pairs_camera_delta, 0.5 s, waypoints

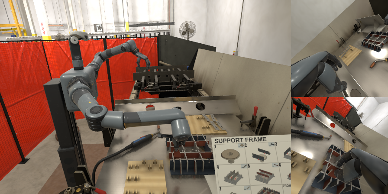R 166 267 840, 7 91 42, 22 -42 88, 0, tips 22 41 122, 25 59 123, 6 44 74, -13 40 66. L -19 -248 1380, 5 94 33, -97 -3 23, 45, tips 17 -16 123, 26 -78 125, 6 -77 125, -15 -78 121. Base. Camera 714, -5 -94 -34

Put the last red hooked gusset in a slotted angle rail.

R: position x=+73 y=+0 z=-6 rotation rx=+3.3 ry=+32.6 rz=+9.1 thumb thumb_x=+1 thumb_y=+8 thumb_z=-3 index index_x=+0 index_y=-6 index_z=-2 middle middle_x=+0 middle_y=+0 middle_z=+0 ring ring_x=+0 ring_y=+0 ring_z=+0 | L: position x=+0 y=+0 z=+0 thumb thumb_x=+0 thumb_y=+0 thumb_z=+0 index index_x=+0 index_y=-1 index_z=+0 middle middle_x=+0 middle_y=+0 middle_z=+0 ring ring_x=+0 ring_y=+0 ring_z=+0 | base forward=+0 left=+0 turn_left=+0.0
